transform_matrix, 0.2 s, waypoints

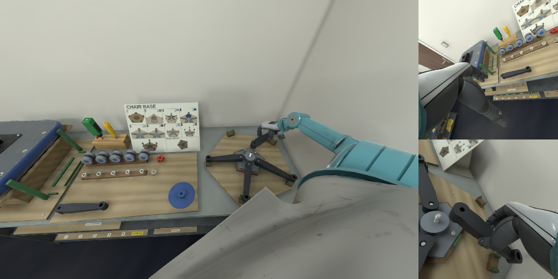R 366 -597 139, 0 0 -100, 100 0 0, 27, tips 15 26 124, 21 68 125, 4 68 125. L 367 421 349, 0 0 -100, -100 0 0, 96, tips 15 12 123, 21 -106 124, 4 -106 125. Base. Head -34 48. Camera 96 -45 719, 55 -37 -74, -56 -83 0
right matrix: -0.004 1.000 0.000 0.366 1.000 0.004 -0.001 -0.597 -0.001 0.000 -1.000 0.139; gripper: 0.027; thumb: 0.015 0.026 0.124; index: 0.021 0.068 0.125; middle: 0.004 0.068 0.125
left matrix: 0.000 -1.000 0.000 0.367 -1.000 0.000 0.000 0.421 0.000 0.000 -1.000 0.349; gripper: 0.096; thumb: 0.015 0.012 0.123; index: 0.021 -0.106 0.124; middle: 0.004 -0.106 0.125
base: 0.000 0.000 0.000
head: -0.595 0.838

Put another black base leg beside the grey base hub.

right matrix: -0.079 0.997 0.001 0.355 0.997 0.079 0.000 -0.619 0.000 0.001 -1.000 0.101; gripper: 0.012; thumb: 0.017 0.050 0.117; index: 0.020 0.051 0.120; middle: 0.005 0.059 0.121
left matrix: 0.000 -1.000 0.000 0.366 -1.000 0.000 0.000 0.422 0.000 0.000 -1.000 0.348
head: -0.593 0.838
